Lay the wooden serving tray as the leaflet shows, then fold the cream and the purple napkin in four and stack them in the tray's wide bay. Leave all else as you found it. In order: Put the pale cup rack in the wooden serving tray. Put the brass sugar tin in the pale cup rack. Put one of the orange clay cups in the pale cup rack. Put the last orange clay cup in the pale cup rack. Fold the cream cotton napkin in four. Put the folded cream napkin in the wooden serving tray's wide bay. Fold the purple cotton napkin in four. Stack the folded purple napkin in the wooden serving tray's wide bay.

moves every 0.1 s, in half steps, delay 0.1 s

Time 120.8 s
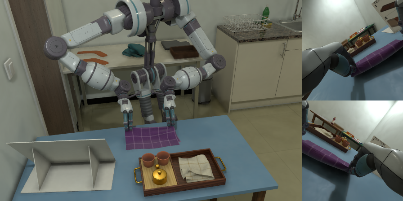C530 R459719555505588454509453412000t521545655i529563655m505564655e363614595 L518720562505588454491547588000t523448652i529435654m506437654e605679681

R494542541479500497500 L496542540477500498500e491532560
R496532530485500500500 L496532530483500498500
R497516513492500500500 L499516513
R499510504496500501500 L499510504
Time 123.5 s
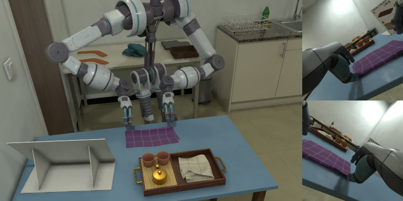C530 R457716565505589454509453412045t521525653i530591654m506591655e362611595 L517716571504588453491547588046t521475653i530409655m506409654e607680687

R499500502
R498500501500500500500
hold
R500498500t500499500i500501501m500502500 L500498500
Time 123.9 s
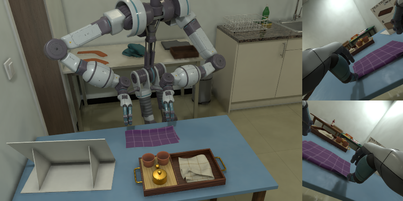C530 R457715566505589455509455411045t521525653i530591654m506591655e362611595 L517716572505589455491546589046t521475653i530409655m506409654e608680686

R500486500t500495500i500505501m500505500 L500486500
R502470499500498500500t500492500i500508500m500508500 L502468501
R507458494502490501500t500489500i500510500m500510500 L522446511504498501500e525478493
R514454492506480500500t500491500i500509500m500509500 L547436521511498501500e546464500
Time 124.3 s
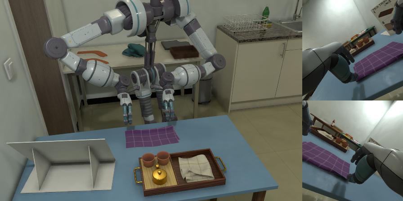C530 R458711565505589455510455411057t521520653i530597655m506597655e362605592 L517711572505589455491545589046t521475653i530409655m506409654e610678686

R520466489509472502500t500494500 L572442530515496502500e562456516
R524486487511466503500 L589460538519496501500e570452531
R523498486511464503500 L597470544519496501500e575450540
R523500486511464503500 L599468544519496503500e574444544
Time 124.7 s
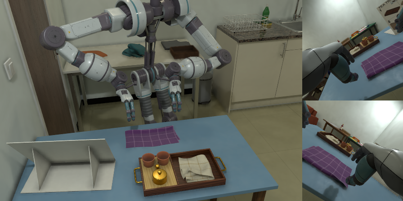C530 R461706564511592462526460412071t521512653i530604655m506604655e365591587 L530702578504593463488537592046t521475653i530409655m506409654e619671689

R523502486509464504500 L599470544521494503500e571442547
R525502485509464504500 L598468542521494503500e566436546
R523506486510464506500 L598470542521496503500e565434549
R523506486510464506500 L596470543521496503500e562434552
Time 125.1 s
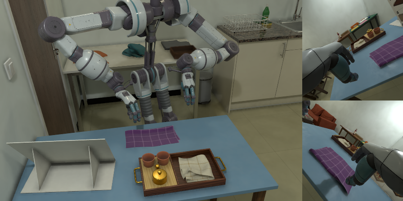C530 R467707561517595473552468421071t521512653i530604655m506604655e369578583 L552695589503597478484522596046t521475653i530409655m506409654e637656702

R525504485510464506500 L596466543519496503500e558430553
R525502485508464506500 L596464541519494503500e552428556
R525502485508464506500 L594466541519496503500e546430556
R523504486508464508500 L585466537518496504500e539436552
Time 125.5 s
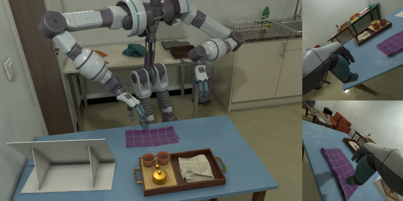C530 R472708559518597483572475435071t521512653i530604655m506604655e370573581 L571688598502600491481509598046t521475653i530409655m506409654e648641713

R524504487508464508500 L564476529513496503500e527454538
R527502486506464509500 L540482516509498502500
R527500485505466509500 L518492506
R525502485505466509500
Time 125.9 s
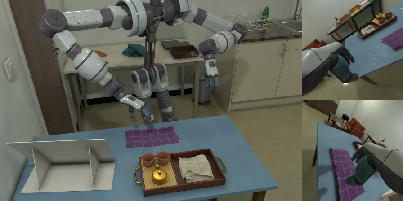C530 R477708556515599492588483455071t521512653i530604655m506604655e373573579 L583683604500600499479501598046t521475653i530409655m506409654e652634720

R525500485505464509500
R527500485505464509500
R527498486503464510500
R527498486503466510500
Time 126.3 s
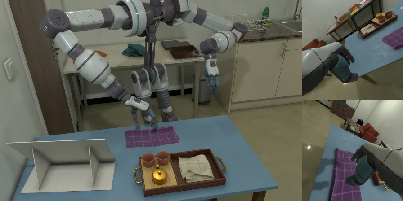C530 R482708554510599497596490476072t521512653i530604655m506604655e378572574 L583683604500600500479500598046t521475653i530409655m506409654e652635719

R527498486503466510500
R526498489501466510500
R520498490500472508500e540494473
R517500493500480506500
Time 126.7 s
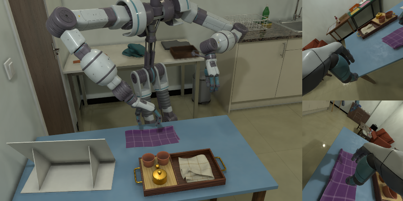C530 R488708552502600500600498503072t521512653i530604655m506604655e391568565 L583683604500600500479500598046t521475653i530409655m506409654e652635719

R508500498501488502500
R504498499500496500500
hold
hold
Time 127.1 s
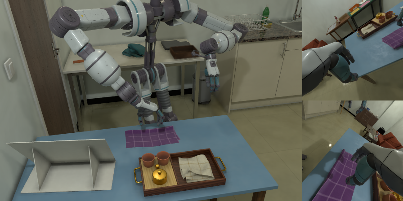C530 R489708551500600500599500510072t521512653i530604655m506604655e393568563 L583683604500600500479500598046t521475653i530409655m506409654e652635719

R498506501
R499534498500498500500
R499564496500496500500
R498576499500496500500
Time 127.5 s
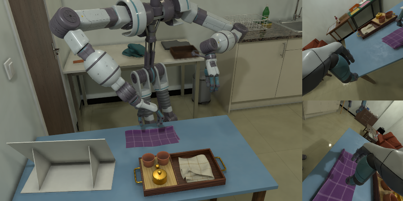C530 R489712551500600500599500511072t521512653i530604655m506604655e394574562 L583683604500600500479500598046t521475653i530409655m506409654e652635719

R498568499500498500500
R499558498
R496554499494492500500 L501500502
R498536501498498499500
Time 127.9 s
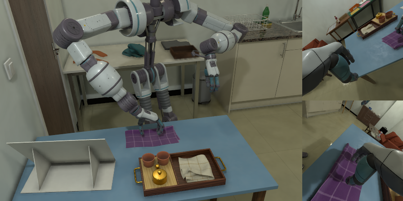C530 R489726550499600500599501513072t521512653i530604655m506604655e397584559 L583683604500600500479500598046t521475653i530409655m506409654e652635719

R502516501502504499500
R502508499
hold
R498506501
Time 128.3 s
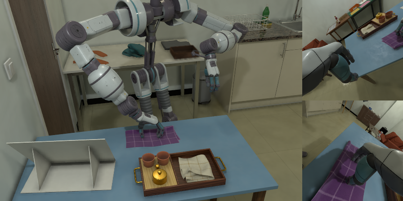C530 R489729550500600500599500513071t521512653i530603655m506604654e400584558 L583683604500600500479500598046t521475653i530409655m506409654e652635719

Ri499502500
hold
Ri500502499
hold
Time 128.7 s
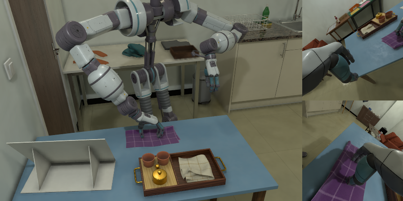C530 R489729551501600500599499513071t521512653i530604655m506604654e399584558 L583683604500600500479500598046t521475653i530409655m506409654e652635719

Rm501501500
Rt501501499i500498500m500499500
Rt500505500i500494501m500495501
R498506501500500500500
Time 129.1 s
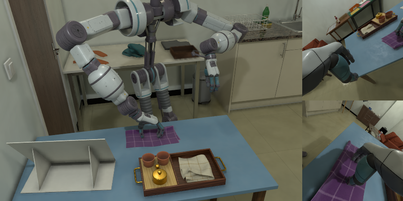C530 R489729550500600500599500513069t521513653i530603654m506603654e400584558 L583683604500600500479500598046t521475653i530409655m506409654e652635719

Rt500505500i500494500
Rt500504500i500495500m500495500
Rt500504500i500495500m500495500
Rt500504500i500495500m500495500
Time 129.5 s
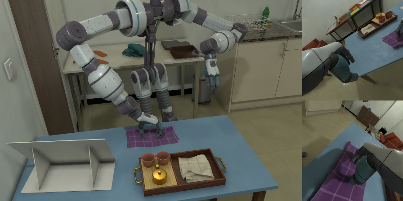C530 R489729551501600500599499513060t521517653i530598655m506597655e400583558 L583683604500600500479500598046t521475653i530409655m506409654e652635719

Rt500504500i500495500m500495500
Rt501504500i500495500m500495500
Rt501504500i500495500m500495500
Rt501505500i500495500m500495500
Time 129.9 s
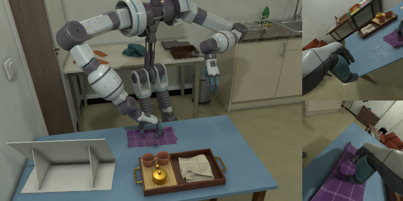C530 R489729551501600500599499513054t521519653i530595655m506592655e400583558 L583683604500600500479500598046t521475653i530409655m506409654e652635719

Ri500495500m500495500
Rt500505500i500495500m500495500
Rt500505500i500495500m500495500
Rt500505500i500495500m500495500
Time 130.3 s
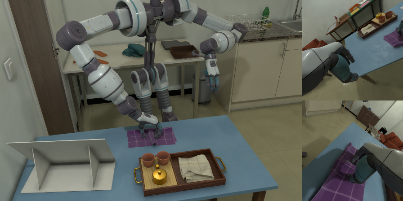C530 R489729551501600500599499513043t521523653i530590655m506585655e400583558 L583683604500600500479500598046t521475653i530409655m506409654e652635719

Rt500505500i500495500m500495500
Rt500505500i500495500m500495500
R498506501501500502500t500505500i500495500m500495500
Rt501506500i500495500m500495500
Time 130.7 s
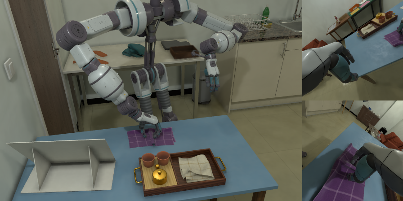C530 R489729551500600500599500513034t521528653i529585654m506579655e400583557 L583683604500600500479500598046t521475653i530409655m506409654e652635719

Rt501506500i500495500m500495500
Rt500506500i500495500m500494500
Rt500506500i500495500m500494500
R498508501t500506500i500495500m500494500
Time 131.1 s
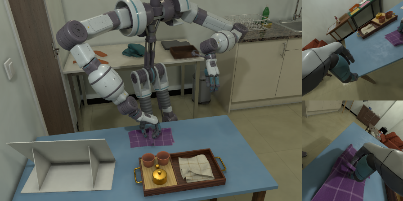C530 R489729551500600500599500513023t521533654i529579655m506573655e400583557 L583683604500600500479500598046t521475653i530409655m506409654e652635719

Rt500507499i501495500m500494499
Rt500508499i501495500m500494499
R500506500501500502500t500508500i500495500m500494500
R498506501t500506500i500495500m500495500
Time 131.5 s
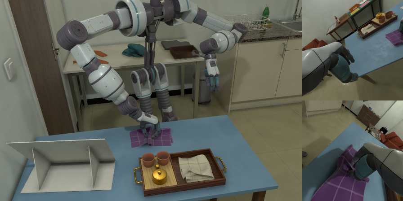C530 R490729550500600500599500513012t521538654i530573655m506567655e401582557 L583683604500600500479500598046t521475653i530409655m506409654e652635719

Rt500504500i500495500m500494500
Rt500502499i500494500m500498499
Ri500494500
Ri500493500
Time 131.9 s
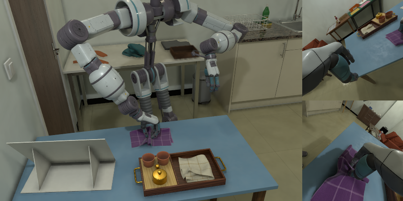C530 R490729550499600500599501513010t521537654i530569655m505565655e402582557 L583683604500600500479500598046t521475653i530409655m506409654e652635719

Ri500493499
R496510501t500507498i500497498m500498499
R496508501t501513497i499494497m500496498
Rt502519495i499493496m501494497
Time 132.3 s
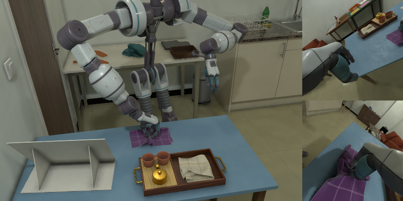C530 R489729550499600500599501513002t521540653i530560654m505564654e402582556 L583683604500600500479500598046t521475653i530409655m506409654e652635719

Rt502520495i500492496m501494498
Ri500492496m501494497
R498506501500500500500i500492496m500494497
Rt502520494m500493497
hold
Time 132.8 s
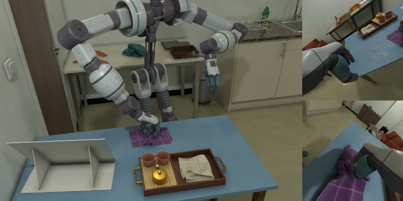C530 R489729550498600500599502513000t521541653i530560654m506563654e402582556 L583683604500600500479500598046t521475653i530409655m506409654e652635719

Ri499491496
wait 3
R498492501
R498476501
R501450498
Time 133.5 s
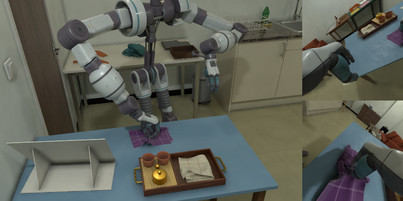C530 R489728551499600500599501513000t521541653i529560654m505562654e402580557 L583683604500600500479500598046t521475653i530409655m506409654e652635719

R500434500
R502424501
R501426502
R500426500
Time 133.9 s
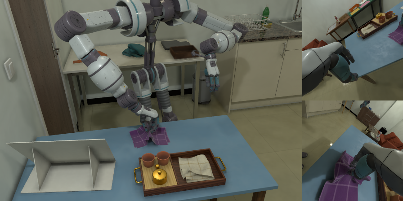C530 R489717550499600499599501513000t521541653i529560654m505562654e401570558 L583683604500600500479500598046t521475653i530409655m506409654e652635719

R500428500
R502426499
R501426498
R500426500
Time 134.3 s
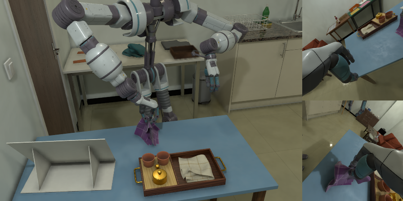C530 R489699550499600499599501513000t521541653i529560654m505562654e400552563 L583683604500600500479500598046t521475653i530409655m506409654e652635719

R500430500
R500442500
R501458498
R500480500
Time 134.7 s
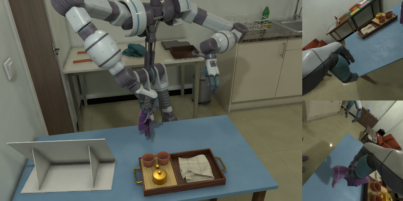C530 R489686550499600499599501513000t521541653i529560654m505562654e401541568 L583683604500600500479500598046t521475653i530409655m506409654e652635720

hold
hold
R499500498
hold
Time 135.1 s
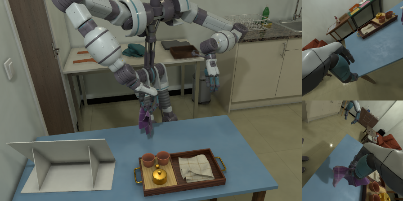C530 R489684550499600500599501513000t521541653i529560654m505562654e401540568 L583683604500600500479500598046t521475653i530409655m506409654e652635719

hold
R502500501
hold
hold
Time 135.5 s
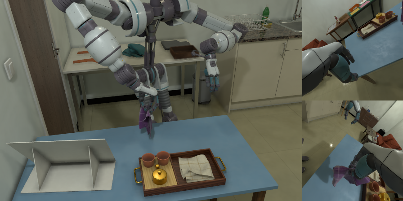C530 R489684550499600500599501513000t521541653i529560654m505562654e401540568 L583683604500600500479500598046t521475653i530409655m506409654e652635719

hold
hold
hold
hold
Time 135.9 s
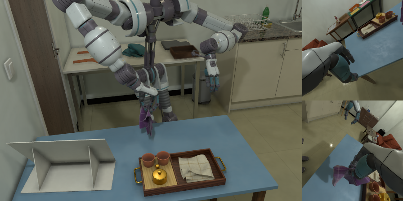C530 R489684550499600500599501513000t521541653i529560654m505562654e401540568 L583683604500600500479500598046t521475653i530409655m506409654e652635719

hold
Re490504503
hold
Re483510505
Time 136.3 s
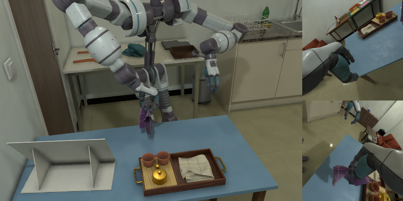C530 R489684550498600500599502513000t521541653i529560654m505562654e401540568 L583683604500600500479500598046t521475653i530409655m506409654e652635719

hold
Re481512505
hold
R500500500e481514505
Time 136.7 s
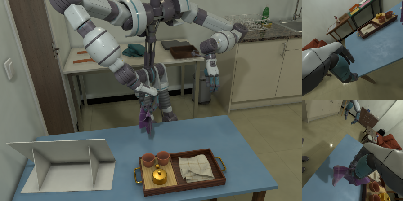C530 R489684550499600500599501513000t521541653i529560654m505562654e397543569 L583683604500600500479500598046t521475653i530409655m506409654e652635719

Re481516505
hold
Re485514504
Re481518505
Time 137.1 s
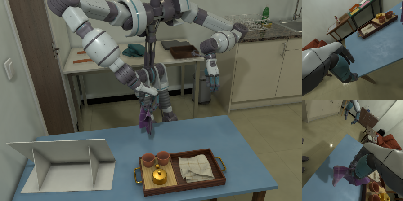C530 R489683550499600500599501513000t521541653i529560654m505562654e394546570 L583683604500600499479501598046t521475653i530409655m506409654e652635719

Re481520505
Re485520504
Re481516507
Re483522505
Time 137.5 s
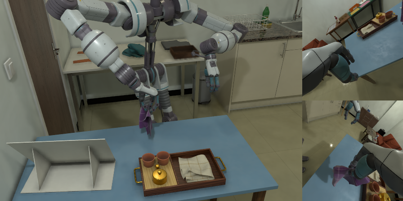C530 R489683550499600500599501513000t521541653i529560654m505562654e390550571 L583683604500600499479501598046t521475653i530409655m506409654e652634719

Re483524505
Re481524507
Re481526507
Re479526508
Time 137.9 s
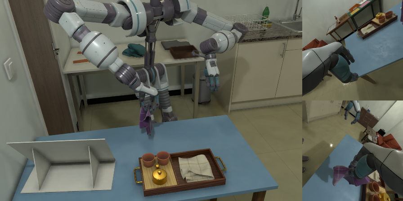C530 R489684550499600500599501513000t521541653i529560654m505562654e386554572 L583683604500600500479500598046t521475653i530409655m506409654e652635720

Re479528508
Re478528510
Re476532511
Re476536511
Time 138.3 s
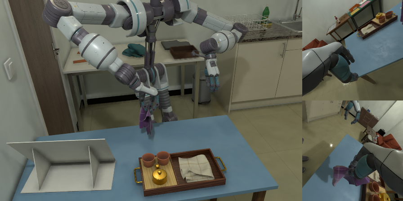C530 R489684550499600500599501513000t521541653i529560654m505562654e381560574 L583683604500600500479500598046t521475653i530409655m506409654e652634720

Re474538511
Re475540513
Re475544513
Re475548515
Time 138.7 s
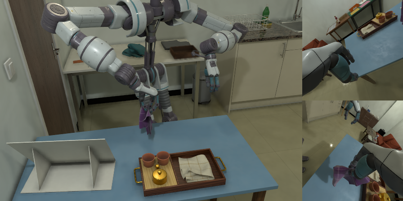C530 R489684550499600500599501513000t521541653i529560654m505562654e376569577 L583683604500600500479500598046t521475653i530409655m506409654e652635719

Re474550517
Re476552517
Re476554519
Re480558518
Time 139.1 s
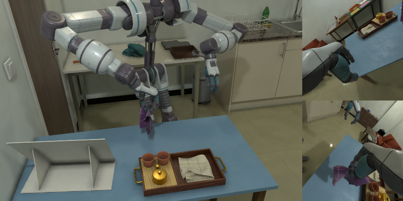C530 R489683550499600500599501513000t521541653i529560654m505562654e370580580 L583683604500600500479500598046t521475653i530409655m506409654e652635720

Re482552517
Re487542514
Re492532508
hold
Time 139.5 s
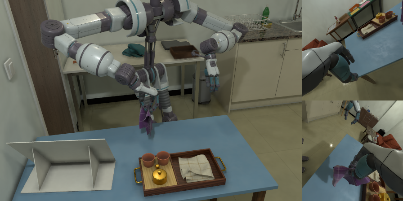C530 R489684550499600500599501513000t521541653i529560654m505562654e367589584 L583683604500600500479500598046t521475653i530409655m506409654e652634720

hold
hold
hold
R500502500
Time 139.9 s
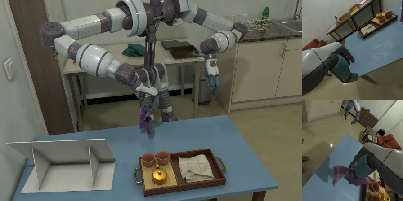C530 R489684550499600500599501513000t521541653i529560654m505562654e367589584 L583683604500600500479500598046t521475653i530409655m506409654e652634720

hold
hold
R512498491e499568511
R527498478e508582500
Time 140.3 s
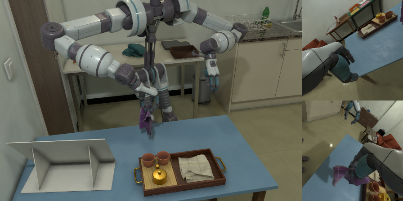C530 R489684550498600500599502513000t521541653i529560654m505562654e367592584 L583683604500600500479500598046t521475653i530409655m506409654e652635719

R552494461e527626491
R571486442e553652480
R595494429e582690468
R615492411
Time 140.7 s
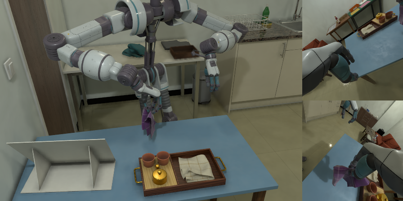C530 R496683543499600500599501512000t521541653i529560654m505562654e371612584 L583683604500600500479500598046t521475653i530409655m506409654e652635719

R626484400
R626482400500498500500
R615480405
R596482416
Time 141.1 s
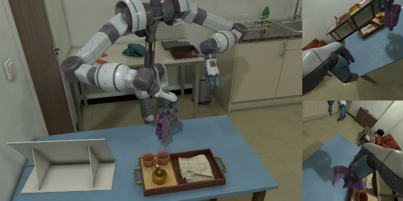C530 R519680524499600501599501513000t521541653i529560654m505562654e397638572 L583683604500600500479500598046t521475653i530409655m506409654e652635719

R581486422
R579488423
R580490419
R582494418498500501500
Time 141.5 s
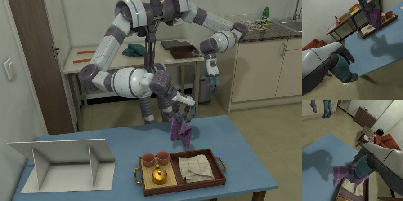C530 R533678511499600501599501513000t521541653i529560654m505562654e415643565 L583683604500600500479500598046t521475653i530409655m506409654e652635719

R582498418
R582500418498500499500
R578506421
R575512424
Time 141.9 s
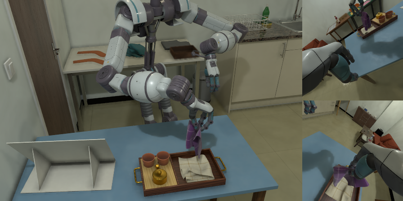C530 R551677494499600501599500514000t521541653i529560654m505562654e439642558 L583683604500600500479500598046t521475653i530409655m506409654e652635719

R560526438
R540540456
R514556476498500499500
R495564489
